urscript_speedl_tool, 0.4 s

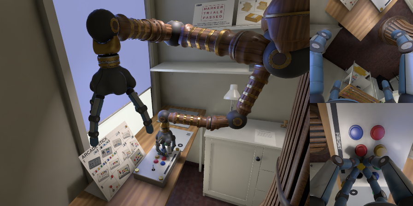R 21 804 1002, 0 100 0, -33 0 94, 20, tips 0 -21 178, 19 0 177, 0 19 177, -19 0 178. L -133 273 506, 0 100 0, 47 0 88, 195, tips 0 110 179, 110 0 179, 0 -110 179, -110 0 179. Base. Camera 1722, -3 39 92, 100 7 0

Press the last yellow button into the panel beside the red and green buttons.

speedl(in_tool([0.000, 0.000, -0.017, 0.00, 0.00, 0.00]), a=5) # right
rq_move(249) # right
set_thumb([0.000, 0.000, 0.000]) # right
set_index([0.000, 0.000, 0.000]) # right
set_middle([0.000, 0.000, 0.000]) # right
set_ring([0.000, 0.000, 0.000]) # right
speedl(in_tool([0.001, 0.000, 0.001, 0.00, 0.00, 0.00]), a=5) # left
rq_move(0) # left
set_thumb([0.000, 0.000, 0.000]) # left
set_index([0.000, 0.000, 0.000]) # left
set_middle([0.000, 0.000, 0.000]) # left
set_ring([0.000, 0.000, 0.000]) # left
set_base([0.000, 0.000, 0.000])
